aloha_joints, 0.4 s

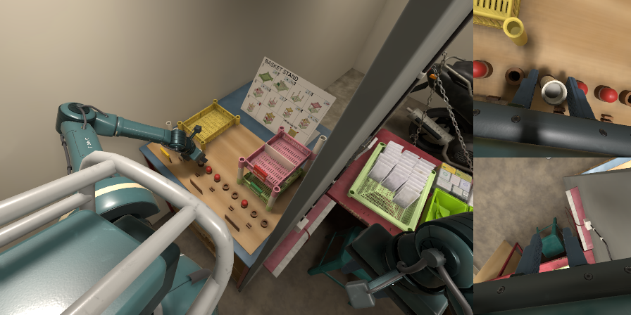R joints 132 41 -93 104 -52 106 -113, 359 -162 471, 0 0 -100, 0 100 0, 32. L joints 38 92 -72 110 -122 37 45, 390 471 67, 43 4 -90, 15 -99 2, 41. Torso joints 468. Base. Camera 140 -69 897, 37 44 -82, 81 -59 5
[0.664, 1.599, -1.260, 1.926, -2.126, 0.639, 0.788, 0.37, 2.301, 0.721, -1.622, 1.812, -0.916, 1.846, -1.971, 0.29, 0.468, 0.000, 0.000, 0.000]

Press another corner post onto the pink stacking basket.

[0.665, 1.597, -1.259, 1.922, -2.122, 0.641, 0.784, 0.01, 2.301, 0.721, -1.622, 1.813, -0.916, 1.846, -1.971, 0.29, 0.468, 0.000, 0.000, 0.000]
